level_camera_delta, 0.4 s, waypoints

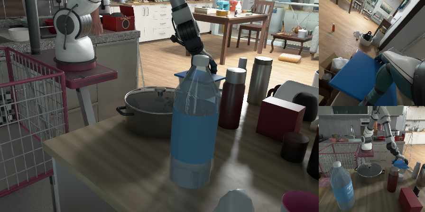R 184 371 1199, -1 100 2, 74 -1 68, 96, tips 17 -27 115, 21 119 117, 4 119 118, -12 119 115. Camera 452, 2 39 92, 100 -4 0

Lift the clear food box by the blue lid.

R500508500t499505502i500492503m500496501r500498501
